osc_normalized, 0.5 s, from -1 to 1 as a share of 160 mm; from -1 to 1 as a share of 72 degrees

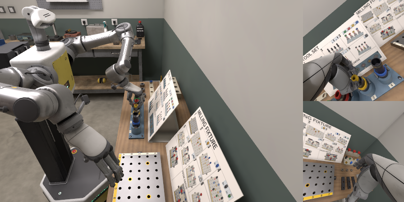R 413 -618 294, 0 0 -100, 81 -59 0, 104, tips 9 -10 133, 25 112 135, 7 113 135, -11 113 131. L 515 -91 144, 0 0 -100, -100 7 0, 18, tips 16 -34 134, 25 -66 136, 7 -69 135, -11 -62 131. Base. Camera 524 -953 735, 8 83 -55, 100 -10 0

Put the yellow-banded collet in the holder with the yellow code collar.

[0.000, 0.000, 0.000, 0.000, 0.000, 0.000, -1.00, 0.000, 0.000, 0.000, 0.000, 0.000, 0.000, 0.000, 0.000, 0.000, 0.000, 0.000, 0.000, 0.004, 0.000, -0.070, 0.000, 0.000, 0.000, 0.95, 0.000, 0.001, 0.000, 0.000, 0.000, 0.000, 0.000, 0.000, 0.000, 0.000, 0.000, 0.000, 0.000, 0.000, 0.000]
